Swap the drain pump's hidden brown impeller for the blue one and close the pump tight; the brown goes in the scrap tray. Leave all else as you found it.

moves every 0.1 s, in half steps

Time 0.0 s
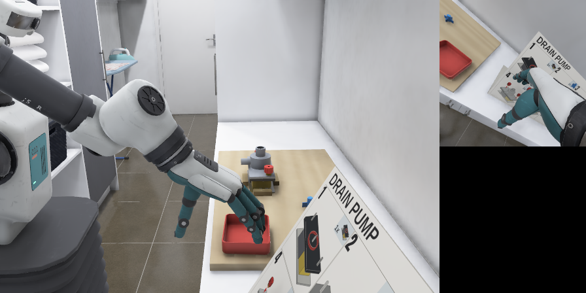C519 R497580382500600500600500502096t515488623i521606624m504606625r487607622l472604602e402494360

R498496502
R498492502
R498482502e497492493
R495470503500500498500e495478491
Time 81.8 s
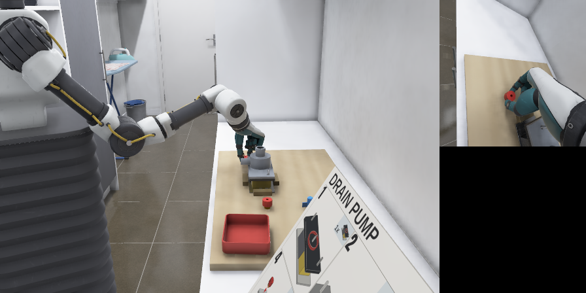C519 R518614546496600501564502577009t516530624i515563625m507545563r490543556l478541551e431580506

R496500501501496502500t501511497i502488496
Rt500504499i500496499
R498498501500496500500t500499500i500501500
R498494501t500497500i500503500
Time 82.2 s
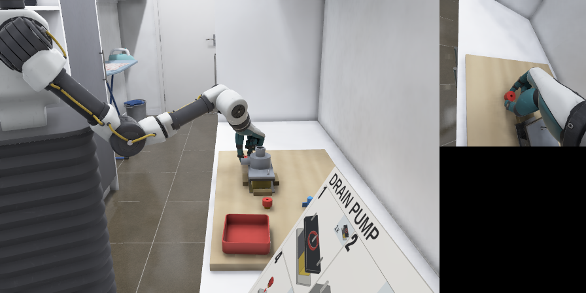C519 R518614546495600501562502578011t516528624i515564626m507545563r490543556l478541551e432580506

R496478501t500495500i500505500
R497462499500502500500t500483500i500518500m500499505r500500503l500500503
R500456492504516501500t500474500i500526500m500498507r500499504l500499503
R501460483510532499500i500522500m499499508r500498507l501498506
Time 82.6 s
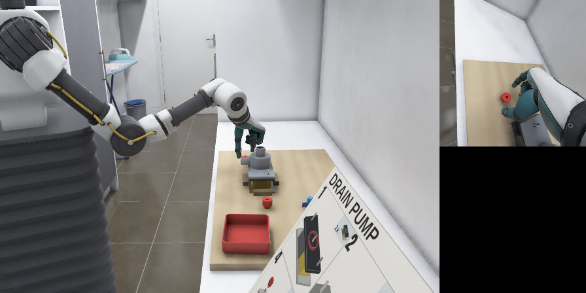C519 R518608545495600504568500574042t515507625i515587626m507543568r490542559l478541554e432579506

R503464468515548500500m499500506r500499504
R505464456518560498500m500501504r500500503l500500503
R507464450518564498500r500500502l500500502
R507466448518566498500m500500501
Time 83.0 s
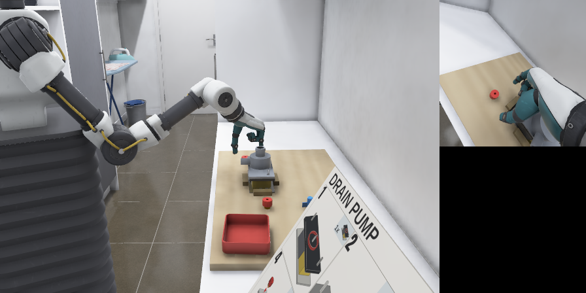C519 R520601536501598517591492540053t516500624i515594626m507544573r490541564l478539558e427584502

R509468447518564498500m500500501r500500502
R507470448518564498500r500500502l500500501
R509470447518564498500r500499501
R507470448518564498500
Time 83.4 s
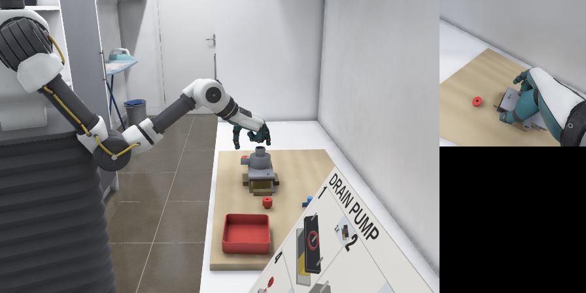C519 R522595526512595528599489495053t515500624i515594626m506544574r490540566l478539560e422587499

R507474448518566498500
R505476450520566498500
R505480455518564498500
R505486456519564500500
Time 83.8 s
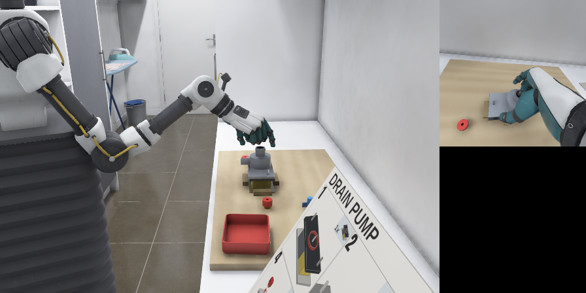C519 R524591516527591532586492450053t515500624i515594626m506544574r490540566l478539560e421588499

R504496465519562500500
R502504472516558499500
R500510485512546498500
R498512494508534500500
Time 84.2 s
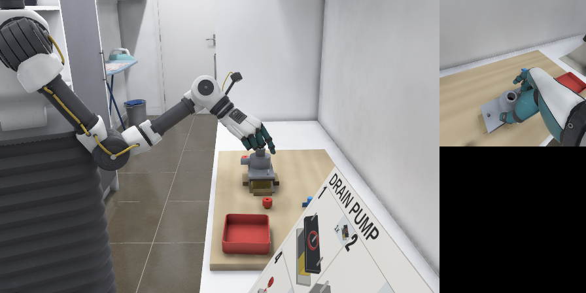C519 R526592510539587530562499422053t515500624i515594626m506544574r490540566l478539560e421588501

R497508499
R496502501502506499500
R496498501
hold
hold
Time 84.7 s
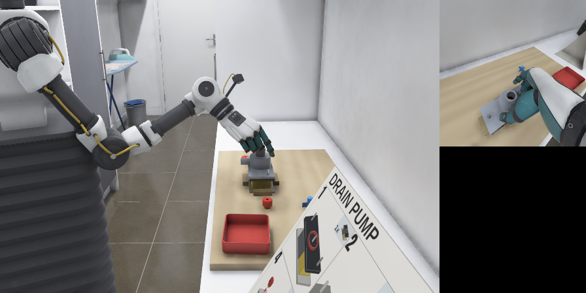C519 R526593510540587529558500419053t515500624i515594626m506544574r490540566l478539560e421587502

hold
hold
R499496503
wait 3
R496508501t499506500i500497499
R496518499
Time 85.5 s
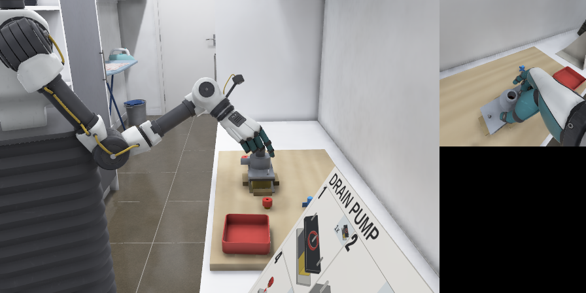C519 R526595510540587529558500419049t515503624i515591625m506544574r490540566l478539560e421587502

R496522499t500506500i500496500
R496516499500502500500t500505500i500494500
R496512499t500505500i500494500
R496510501t500505500i500495500
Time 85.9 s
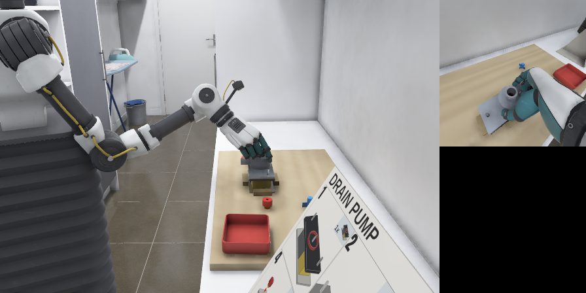C519 R525599510541587529557500418039t515510624i515585625m506544574r490540566l478539560e419588501

Rt500504500i500494500
Rt500504500i500495500
Rt500499500i500499500
Rt500505500i500493500m500500499l501500499
Rt501512499i501487499m500500497r500500497l501500497
Rt501518498i502483498
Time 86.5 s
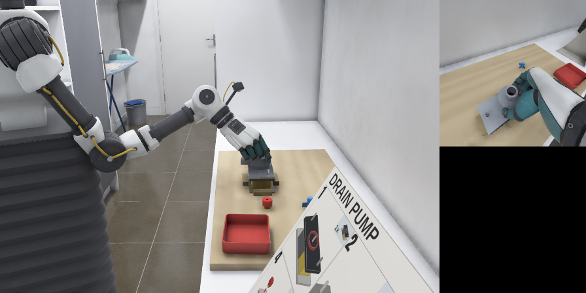C519 R525599510541587529557500418035t515512624i515581625m506544572r490540564l479539558e419589501

Rm500500497r500500497l501500497
Rt501519498i502482498m500500497r500500497l500500498
Rm500500497r500500497l500500498
Rm500500497r500500497l500500498
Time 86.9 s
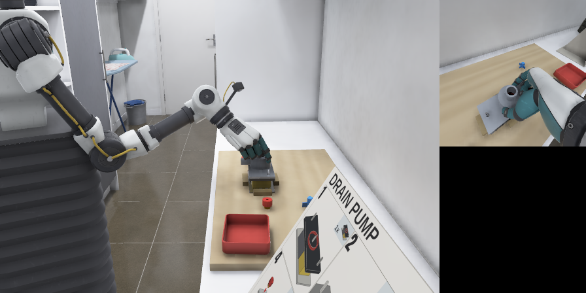C519 R525599510540587529557500418034t515513624i516581626m506544568r490540560l479539555e419589501

Ri501481497m500500497r500500497l500501498
hold
Rm500500497r500501498l500501498
R498488501
R498474501
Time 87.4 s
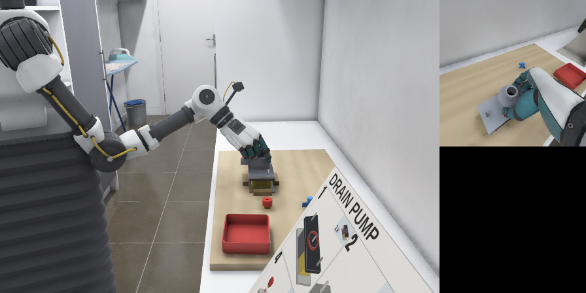C519 R525599510540587529557500418034t515513624i515581625m507544564r491540557l479541552e419589501

R498458501m500501498r499501499l500501499
R496454501
R511458507
R535466518r500502499
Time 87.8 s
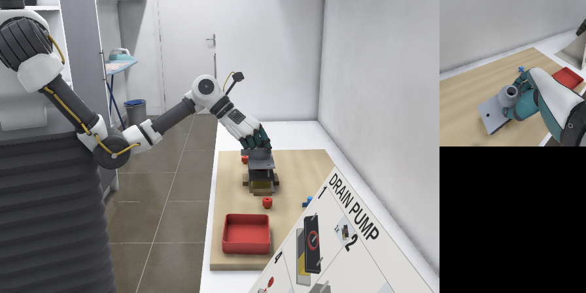C519 R526591510541587529557500418035t515513624i515581625m507545563r490541556l478542551e422587503

R559482528500502500500
R575502533
R582522535
R585530536
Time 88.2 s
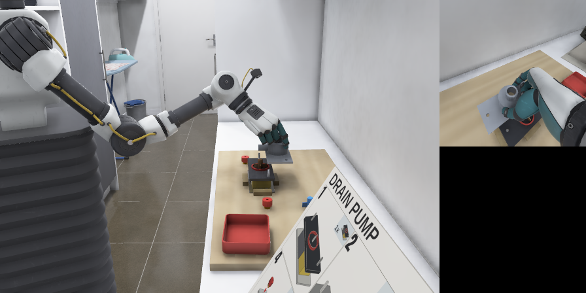C519 R541592517540587528557501418035t515513624i515581625m507545562r490543556l478542551e433578506

R575536533
R566540530
R554546525
R537550518
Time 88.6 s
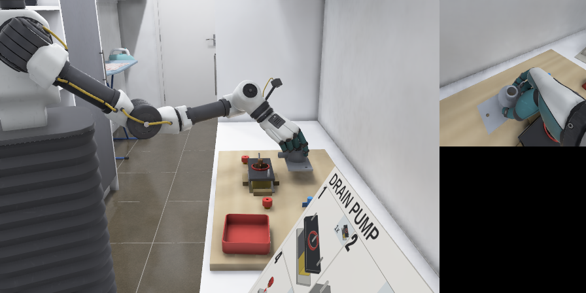C519 R556601523540587528557500418035t515513624i515581625m507545562r490543556l478542551e444567509

R518552511
R506542505
R498526501
R497510499
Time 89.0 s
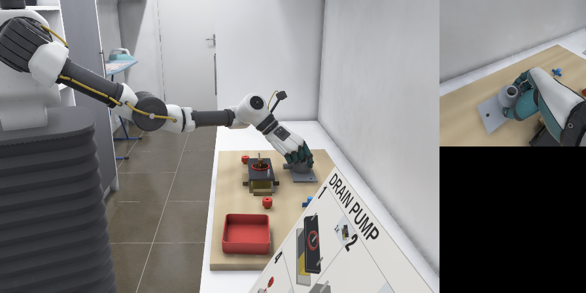C519 R559610524541587528557500418035t515513624i515581625m507545562r490543556l478542551e447563509

hold
hold
Rt501517498i502483498
R496498501500498500500t501508499i501492499
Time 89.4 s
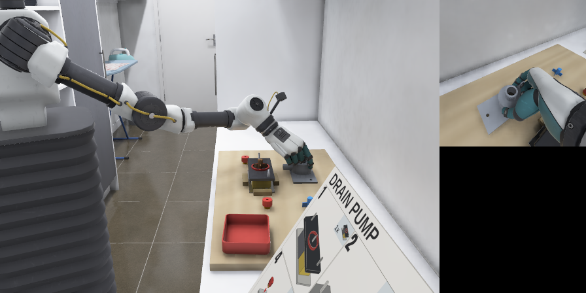C519 R558610524541587529557500418035t515513624i515581625m507545562r490543556l478542551e447563509

R496498501500496500500t500499500i500501500
R498496501t500498500i500502500
R498492501t500496500i500504500
R498476501t499493500i500507500m500499503r500499502l500499502
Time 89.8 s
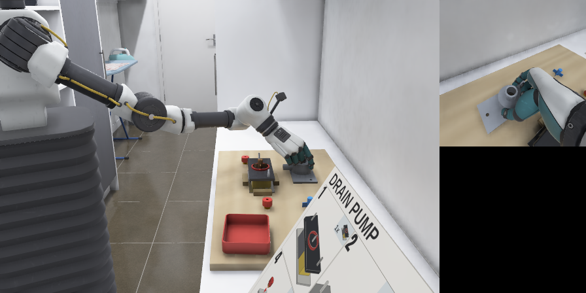C519 R559610524540587529558501419040t515509624i515584625m507545563r490543556l478542551e447564509

R496460501i500505500m500499506r500499504l501497503
R487452498t500497500m500500506r500497505l501498505
R477454493500502500500m500500506r500499506
R469462489t500501500m500500506
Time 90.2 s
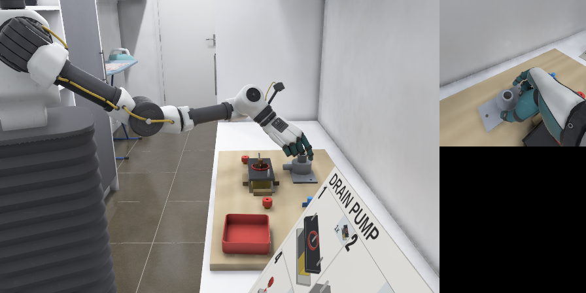C519 R556601523541587529557500418046t515505624i515588625m507544571r490540562l479539556e445566508

R468470491500504500500r500501503l500500502
R477484495r500500502
R489492499r500500502l500500502
Rl500500502
hold
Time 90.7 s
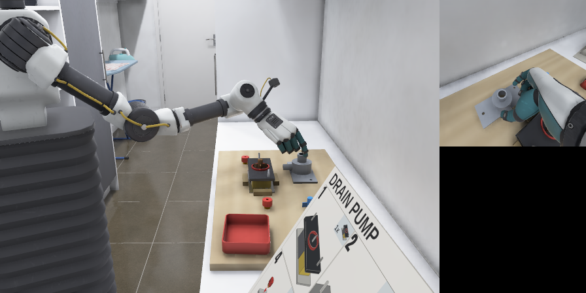C519 R553599522541587528556501417046t515505624i515588625m506544574r490541566l478539559e441570508

hold
R479494492498496501500t500511500i500488500
R455492483498494501500
R430492471497490503500t500510500i500488500
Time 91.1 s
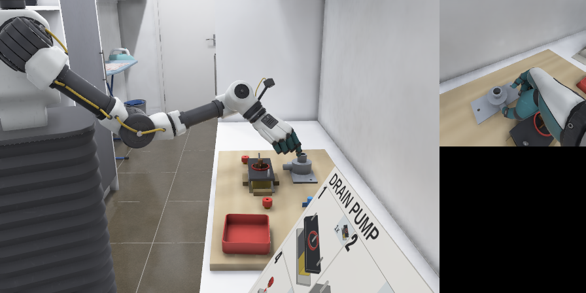C519 R547599519540587529559500419031t515515625i515577625m506544574r490541566l478539559e438574507

R416490466495488506500t500509500i500495500
R411492463495486506500t500498500i500499500
R413492464495486506500t501503499i501494499l501500499
R433494473497488503500t500503500i500497500l501500500
